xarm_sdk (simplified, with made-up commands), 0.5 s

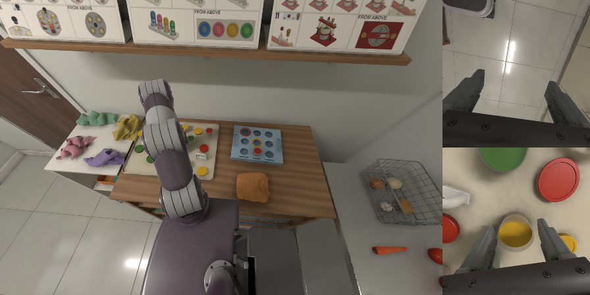R 213 -552 42, 0 -1 -100, 93 38 0, 64. L 322 432 191, 0 0 -100, 0 100 0, 94. Base. Head -86 57. Camera -54 -70 836, 4 -54 -84, -100 -7 0
right.set_servo_cartesian([213.3, -552.2, 42.2, -179.9, 0.3, 112.1])
right.set_gripper_position(575)
left.set_servo_cartesian([322.3, 431.9, 191.3, -180.0, -0.1, 180.0])
left.set_gripper_position(850)
base.move(0.0, 0.0, 0.0)
head.move(-85.9, 57.3)

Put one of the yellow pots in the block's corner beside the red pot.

right.set_servo_cartesian([213.7, -552.5, 43.1, -179.9, 0.2, 112.1])
right.set_gripper_position(376)
left.set_servo_cartesian([322.3, 431.7, 191.4, -180.0, -0.1, 180.0])
head.move(-85.8, 57.3)
